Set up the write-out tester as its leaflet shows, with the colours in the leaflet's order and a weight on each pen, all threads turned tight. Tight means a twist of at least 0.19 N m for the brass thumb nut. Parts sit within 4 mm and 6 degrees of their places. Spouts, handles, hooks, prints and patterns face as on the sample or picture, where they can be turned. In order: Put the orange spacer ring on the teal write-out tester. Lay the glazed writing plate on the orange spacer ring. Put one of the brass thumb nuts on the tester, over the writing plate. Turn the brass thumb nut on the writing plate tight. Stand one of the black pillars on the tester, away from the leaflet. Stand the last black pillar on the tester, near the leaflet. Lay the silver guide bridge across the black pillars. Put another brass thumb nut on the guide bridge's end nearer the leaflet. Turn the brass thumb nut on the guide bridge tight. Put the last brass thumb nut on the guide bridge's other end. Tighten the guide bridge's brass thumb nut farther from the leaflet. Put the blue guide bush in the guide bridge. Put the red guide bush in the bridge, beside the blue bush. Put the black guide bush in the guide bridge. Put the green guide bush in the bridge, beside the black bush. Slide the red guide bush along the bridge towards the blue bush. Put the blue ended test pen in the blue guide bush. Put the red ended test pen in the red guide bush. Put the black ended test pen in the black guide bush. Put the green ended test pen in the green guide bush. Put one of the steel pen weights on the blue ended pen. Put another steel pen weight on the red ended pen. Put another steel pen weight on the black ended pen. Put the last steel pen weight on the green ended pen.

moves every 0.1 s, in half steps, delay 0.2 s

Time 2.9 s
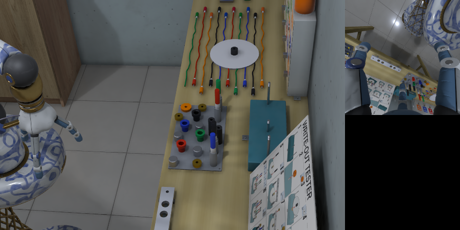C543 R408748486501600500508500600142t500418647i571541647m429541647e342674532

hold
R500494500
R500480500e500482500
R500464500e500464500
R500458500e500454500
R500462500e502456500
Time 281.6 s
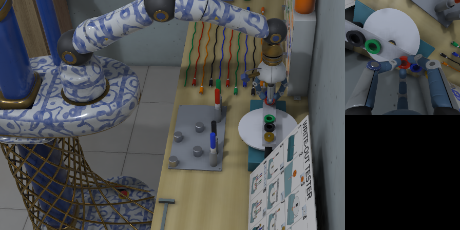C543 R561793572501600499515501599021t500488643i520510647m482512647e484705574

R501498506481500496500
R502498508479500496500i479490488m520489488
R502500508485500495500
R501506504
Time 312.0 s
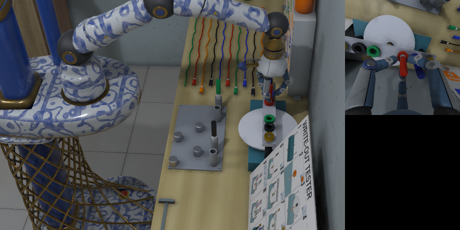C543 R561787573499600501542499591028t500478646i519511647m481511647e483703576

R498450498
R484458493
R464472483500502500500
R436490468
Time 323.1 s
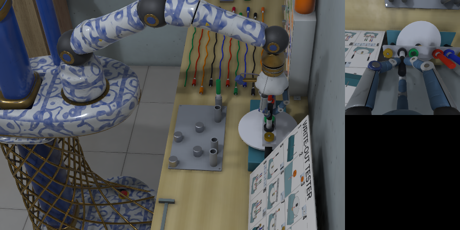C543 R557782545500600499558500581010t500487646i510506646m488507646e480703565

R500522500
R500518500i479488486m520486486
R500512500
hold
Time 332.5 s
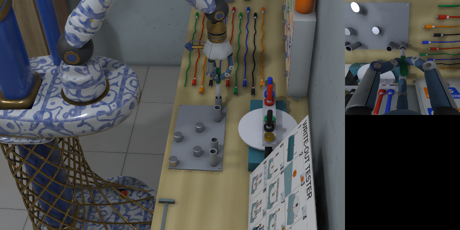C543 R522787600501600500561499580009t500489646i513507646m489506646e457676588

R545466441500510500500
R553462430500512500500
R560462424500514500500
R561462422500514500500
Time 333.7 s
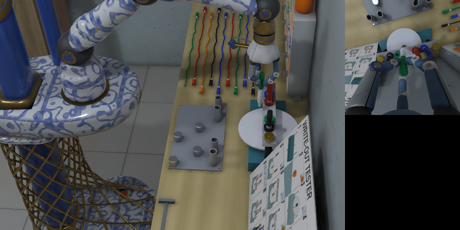C543 R554765559500600500579500562009t500489646i513507646m489506646e476695573

R513512485
R503514495
R500510500t500516491i477488485m522488485
hold
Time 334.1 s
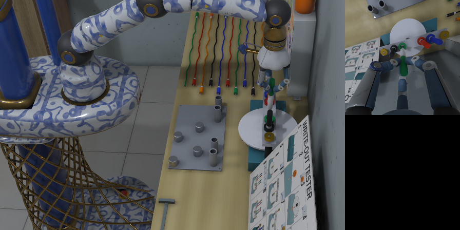C543 R559766553501600500581499559009t500489646i513507646m489506646e479699571

hold
R500500500
hold
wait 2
R498500500
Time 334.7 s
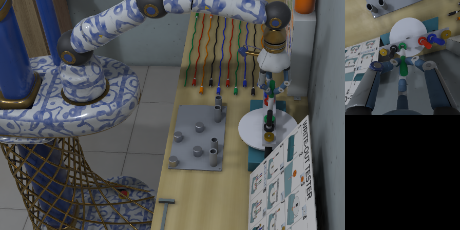C543 R559767553501600500580499559009t500489646i513508646m489506646e479699571

R498502498502500500500
R497506496
R498508498
R498510500
R500510500
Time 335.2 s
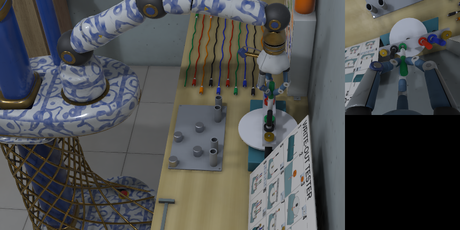C543 R558769553501600501580499559009t500489646i513508646m489506646e479699570

R500510498
R500510500
R500510500
R500510500
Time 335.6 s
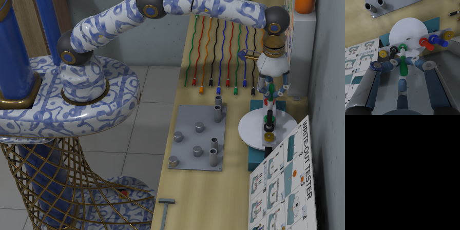C543 R558771553501600501580499559009t500489646i513508646m489506646e479699570

R500510500
R500508500
R498508500
R498510500
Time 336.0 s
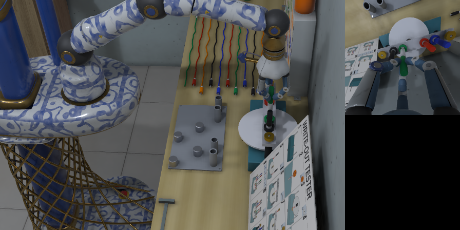C543 R558773553501600501580499559009t500489646i513508646m489506646e479700570

R500508500
hold
hold
hold
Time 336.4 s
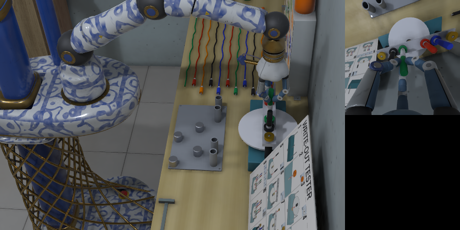C543 R558775553501600501580499559009t500489646i513508646m489506646e479700570

R500508500i477488484m523489484
R500518498
R500524498502500498500
R500526500
R498528500
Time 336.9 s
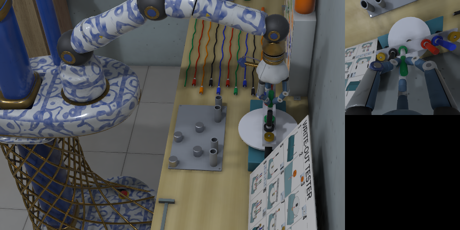C543 R558778553502600501580498559009t500489646i513508646m490506646e480700570

R500528500
R500526498
R500526500
R500522500
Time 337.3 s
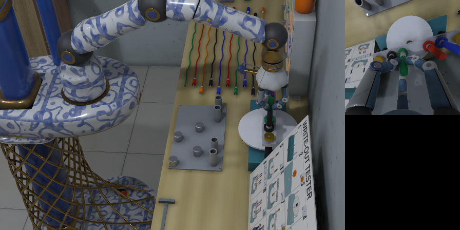C543 R558784553502600502580497559009t500489646i513508646m490506646e480702569

R498518500
R498510500
R500504500
hold
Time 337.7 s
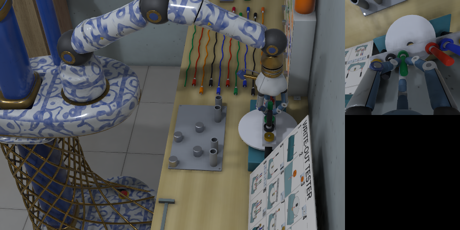C543 R558788553502600502580497559009t500489646i513508646m490506646e481703569

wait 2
Rt500508496i488494493m512494493
Rt500501500i499500500m501500500
Rt500499500i501500500m499500500
Rt500498500i501500500m499500500
Rt500498499i501501499m499501499
Rt500497500i502501500m498501500
Rt500491500i506504500m493504500
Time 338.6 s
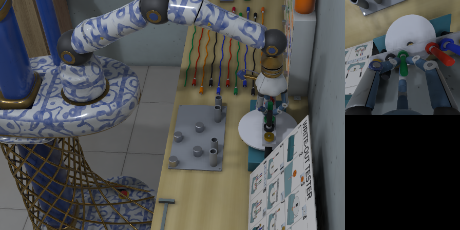C543 R558788553502600502580497559014t500487646i515509646m488507647e481703569

hold
Rt500495500i503502500
Ri500499500m498501500
Ri499499500
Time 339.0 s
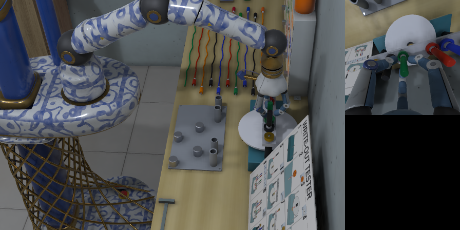C543 R558788553502600502580497559028t500478646i520512646m481511647e481703569

hold
hold
hold
R500486500
